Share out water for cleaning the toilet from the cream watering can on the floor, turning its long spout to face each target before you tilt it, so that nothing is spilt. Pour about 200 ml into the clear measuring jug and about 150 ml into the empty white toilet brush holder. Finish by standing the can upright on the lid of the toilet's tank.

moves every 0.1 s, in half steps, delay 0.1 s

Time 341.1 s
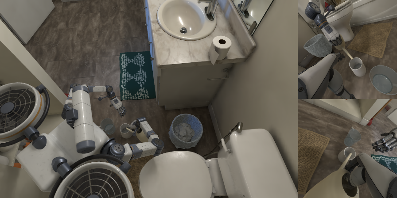C560 R469847371525596484413529541000t517541621i521552624m505552624r488549622l473551609e505765318 L421842414486598484425500567096t514527614i521379614m504378615r487378612l472382591e366757415

R499498502499500496500
hold
hold
R500496500
hold
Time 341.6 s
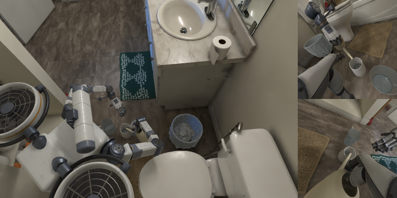C560 R469847371525595484414530541000t517541621i521552624m505552624r487548621l473551609e505766318 L421842414486598484425500567096t514527614i521379614m504378615r487378612l472382591e366757415

hold
hold
hold
hold
hold
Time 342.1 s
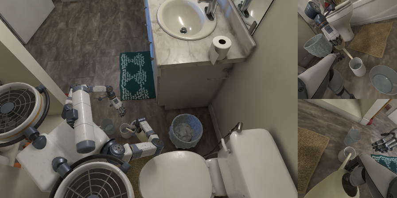C560 R469847371526595485414530541000t517541621i521552624m505552624r487548621l473551609e505765318 L421842414486598484425500567096t514527614i521379614m504378615r487378612l472382591e366757415

R499498502497500497500
R499496504
hold
hold
hold
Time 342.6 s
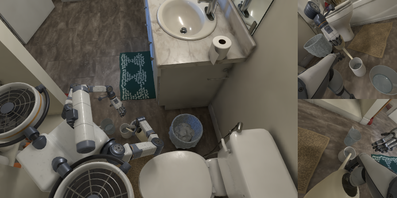C560 R468847372526595484414530541000t517541621i521551624m505552624r487548621l473551609e505765319 L421842414486598484425500567096t514527614i521379614m504378615r487378612l472382591e366757415

hold
hold
hold
hold
hold
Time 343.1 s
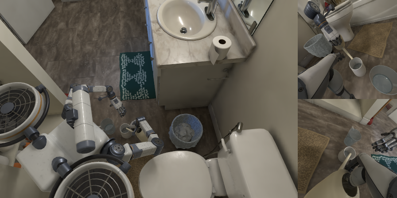C560 R468847372526595484414530541000t517541621i521551624m505552624r487548621l473551609e505765319 L421842414486598484425500567096t514527614i521379614m504378615r487378612l472382591e366757415

hold
R497498501499500496500
hold
hold
hold
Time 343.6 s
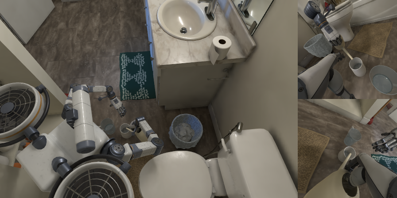C560 R468847372527595484414531541000t517541621i521551624m505552624r487548621l473551609e505765319 L421842414486598484425500567096t514527614i521379614m504378615r487378612l472382591e366757415

hold
hold
hold
hold
hold
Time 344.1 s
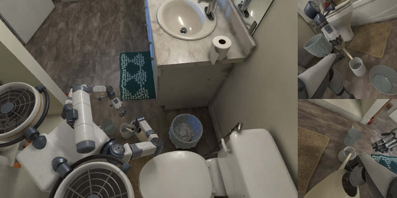C560 R468847372527595484414531541000t517541621i521551624m505552624r487548621l473551609e505765319 L421842414486598484425500567096t514527614i521379614m504378615r487378612l472382591e366757415

hold
R502498501498500499500
hold
hold
hold
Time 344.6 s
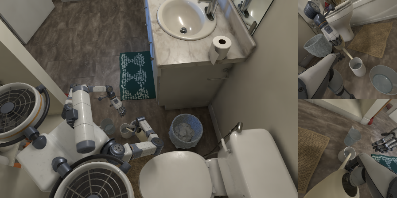C560 R468847372526595484414531541000t517541621i521551624m505552624r487548621l473551609e505765319 L421842414486598484425500567096t514527614i521379614m504378615r487378612l472382591e365757415

hold
hold
hold
hold
hold
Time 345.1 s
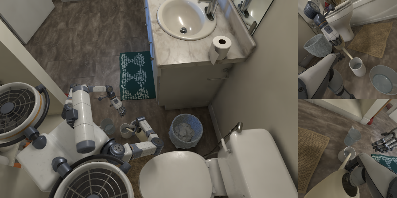C560 R468847372526595484414531541000t517541621i521551624m505552624r487548621l473551609e505765319 L421842414486598484425500567096t514527614i521379614m504378615r487378612l472382591e366757415

hold
hold
hold
hold
R500500500
